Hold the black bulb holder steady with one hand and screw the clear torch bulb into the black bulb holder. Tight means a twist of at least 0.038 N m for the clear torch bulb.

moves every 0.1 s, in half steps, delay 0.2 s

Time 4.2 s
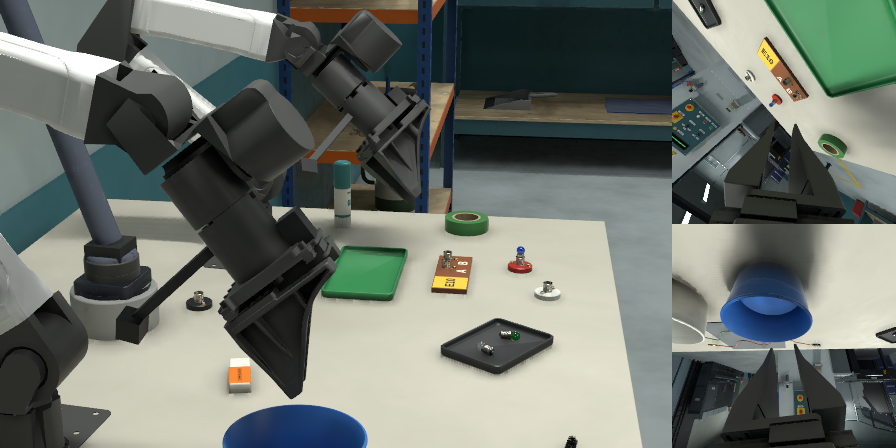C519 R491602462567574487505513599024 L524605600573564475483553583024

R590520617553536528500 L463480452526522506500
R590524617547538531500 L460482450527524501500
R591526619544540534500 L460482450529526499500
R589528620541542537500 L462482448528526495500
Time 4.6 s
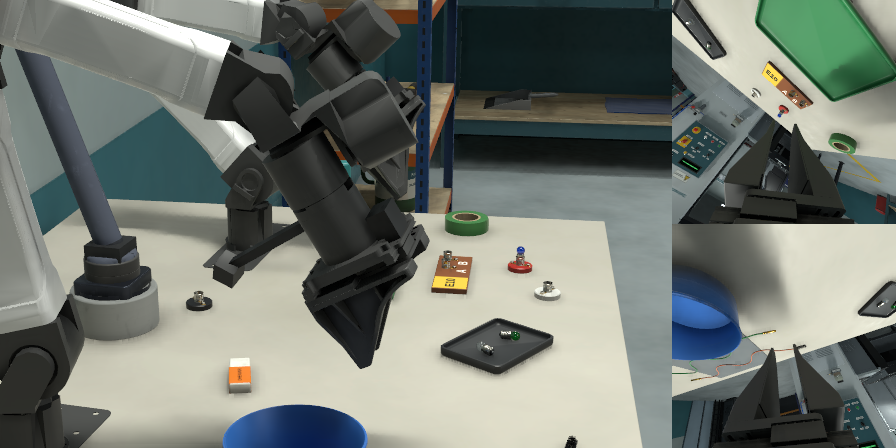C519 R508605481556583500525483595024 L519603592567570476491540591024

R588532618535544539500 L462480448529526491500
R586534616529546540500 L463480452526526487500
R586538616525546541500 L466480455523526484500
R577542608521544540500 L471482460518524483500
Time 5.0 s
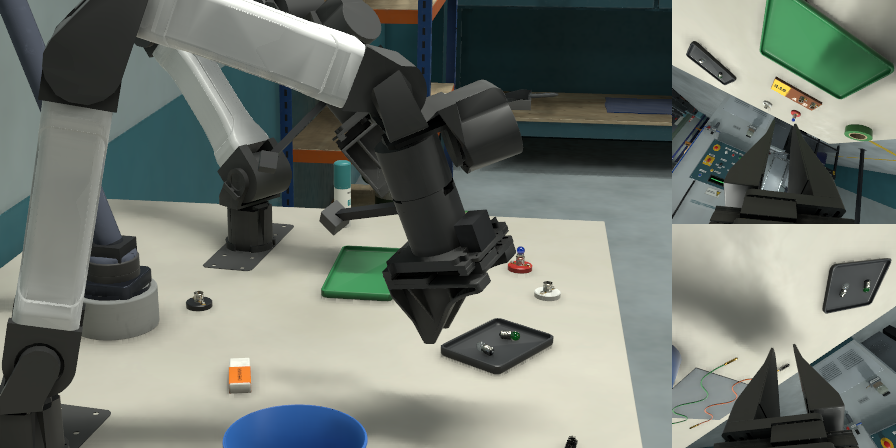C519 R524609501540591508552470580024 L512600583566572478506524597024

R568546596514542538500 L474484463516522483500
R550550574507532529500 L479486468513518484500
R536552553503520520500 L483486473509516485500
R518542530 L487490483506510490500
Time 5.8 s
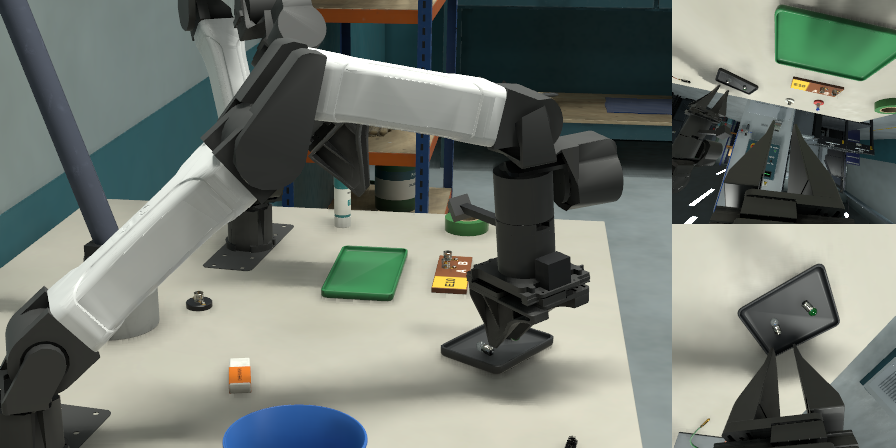C519 R542621524519598511581478555024 L505596573571566475527508596024

R492502510502498500500
R489506515504494499500
R486508516503492497500
R485510514505492497500
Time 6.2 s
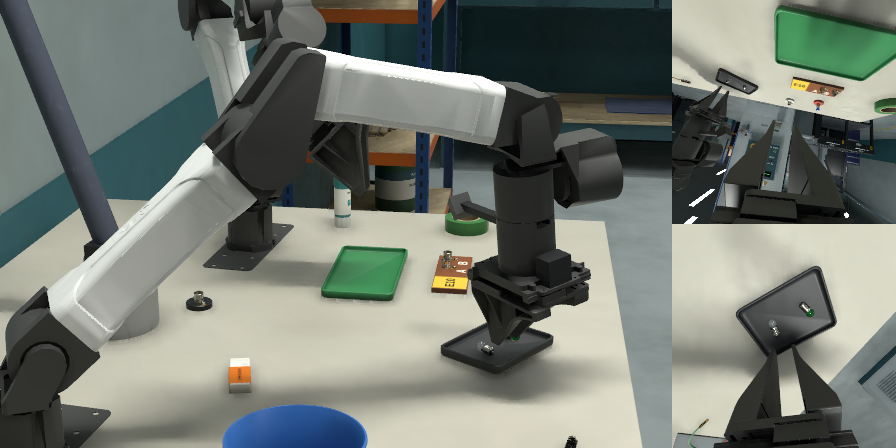C519 R542621525520597512580477555021 L505596573571566475527508596024

R488510511505492497500
R490512509505492497500
R495512505
R497510505503494497500
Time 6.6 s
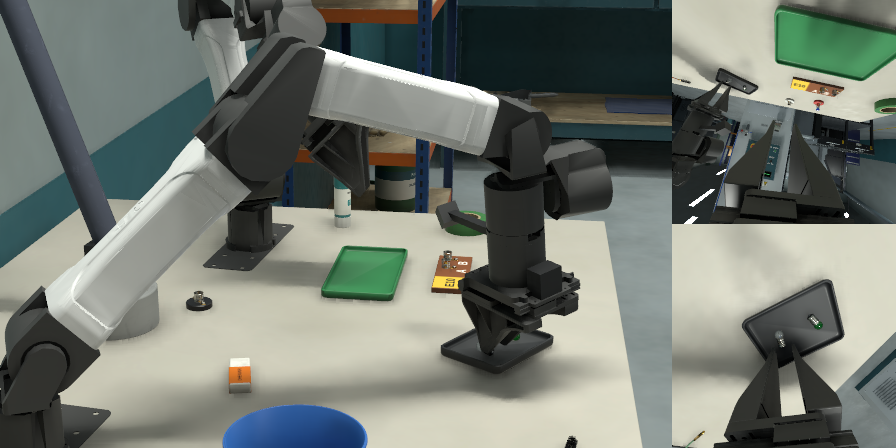C519 R540624527519597514578476558021 L505596573571566475527508596024

hold
hold
hold
R497500505501500498500
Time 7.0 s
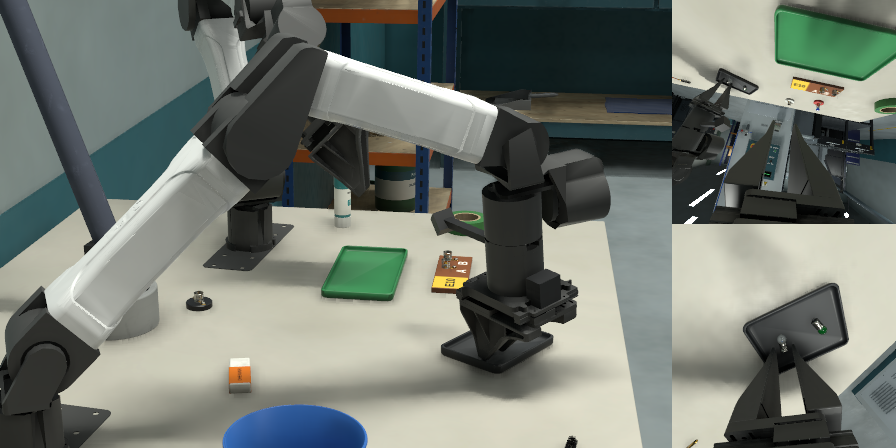C519 R539626528520597516576475560021 L505596573571566475527508596024

R497500505501500498497
R497502505
hold
R497502505502500500497
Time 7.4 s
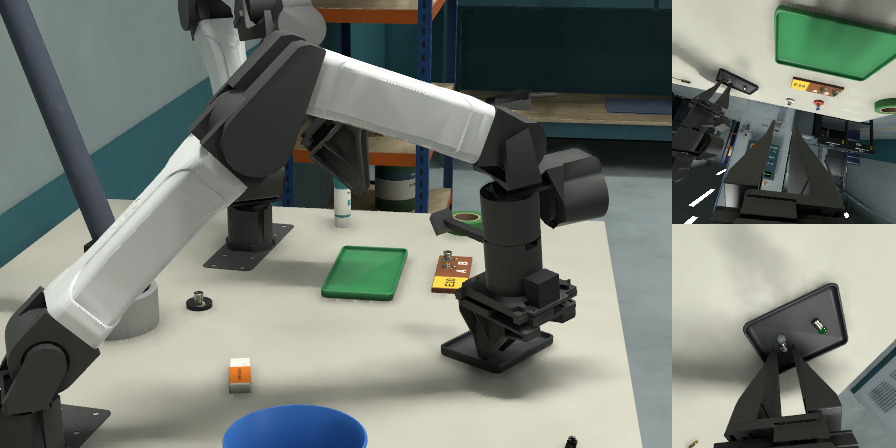C519 R539626528521596517576474560021 L505596573571566475527508596024

hold
R497502505500500500497
hold
R499502504500500500497
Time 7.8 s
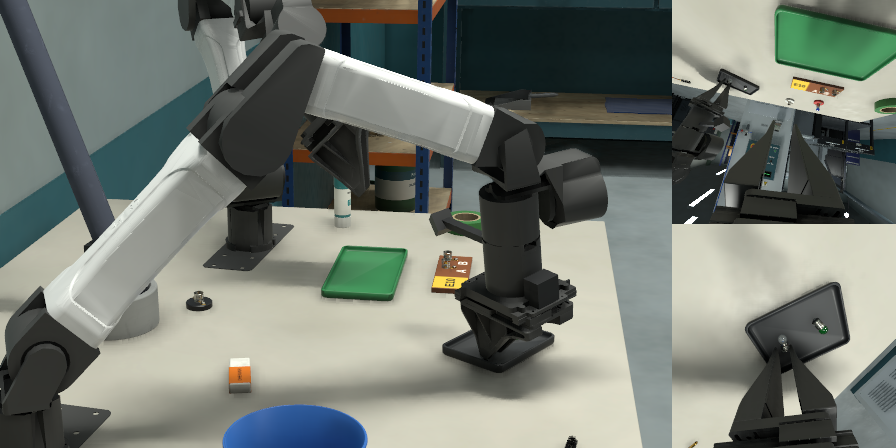C519 R539626528521596517576473559012 L505596573571566475527508596024

hold
R499500502500500500497
hold
hold
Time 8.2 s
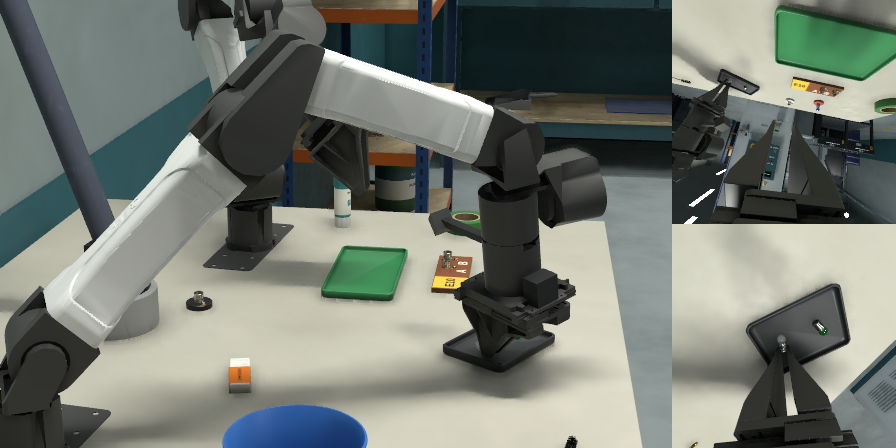C519 R539626528521596517576473560009 L505596573571566475527508596024

R499496502502498501500 L499494494501502496500
R489470507507494504500 L495488474503512489500
R475438515517486508500 L492482453507524478500
R447416526537474515500 L487474425512536466500
R421406537557462522500 L482466406514542457500
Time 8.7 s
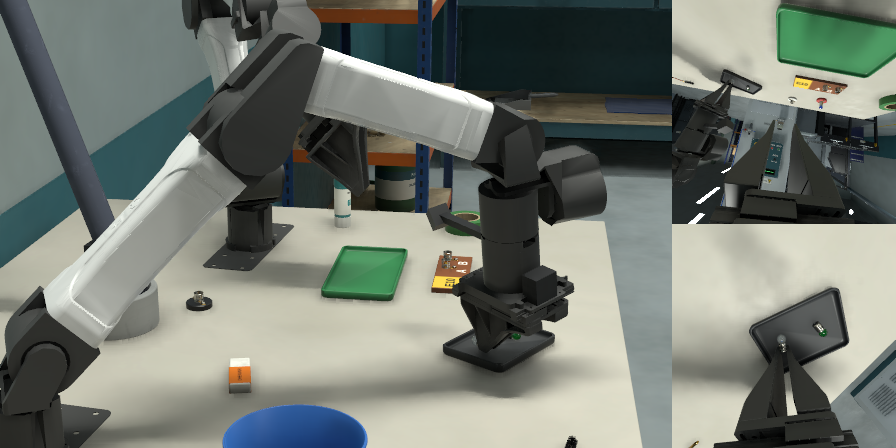C519 R538624529519596519575473560009 L505596571572564473531505595024

R402402546572458523500 L482468399515542453500
R395406550575460520500 L485474401515538453500
R397420547572464516500 L489482410514532457500
R407434540565470512500 L497492422511526464500
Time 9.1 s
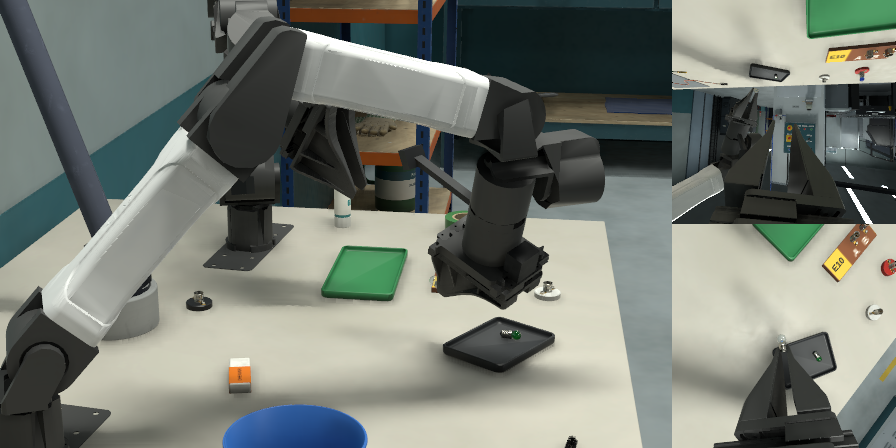C519 R525609535499585552566461565009 L502591556578548460551487585024

R427448529551480507500 L506504443509518477500
R443460521538486505500 L515512461505510488500
R464474511525492502500 L511512477
hold
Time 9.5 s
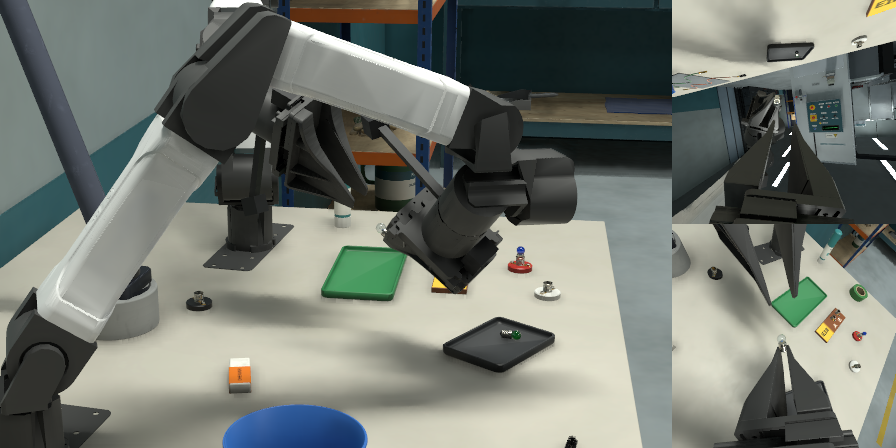C519 R510599542483561577559444557009 L503589543580535451559471576024

hold
L502506500502500500500
hold
L502506500502500500497
